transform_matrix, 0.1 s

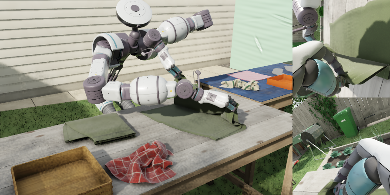R 972 -147 925, 24 83 -50, 97 -26 3, 0, tips 21 38 153, 29 58 153, 5 56 153. L 601 -85 1011, 20 71 -68, -79 52 31, 0, tips 24 -64 148, 30 -83 154, 7 -51 149. Base. Camera 1473 -1286 1383, -65 69 -33, 73 68 -2
right matrix: 0.103 0.965 0.240 0.972 0.491 -0.259 0.832 -0.147 0.865 0.032 -0.501 0.925; gripper: 0.000; thumb: 0.021 0.038 0.153; index: 0.029 0.058 0.153; middle: 0.005 0.056 0.153
left matrix: -0.575 -0.794 0.199 0.601 -0.475 0.522 0.708 -0.085 -0.666 0.313 -0.677 1.011; gripper: 0.000; thumb: 0.024 -0.064 0.148; index: 0.030 -0.083 0.154; middle: 0.007 -0.051 0.149
base: 0.000 0.000 0.000

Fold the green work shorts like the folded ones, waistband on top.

right matrix: 0.098 0.965 0.242 0.966 0.476 -0.259 0.841 -0.165 0.874 0.033 -0.484 0.910; thumb: 0.025 0.067 0.143; index: 0.029 0.040 0.145; middle: 0.006 0.050 0.149
left matrix: -0.577 -0.792 0.200 0.592 -0.474 0.524 0.708 -0.117 -0.666 0.314 -0.677 0.983; thumb: 0.025 -0.078 0.141; index: 0.030 -0.069 0.150
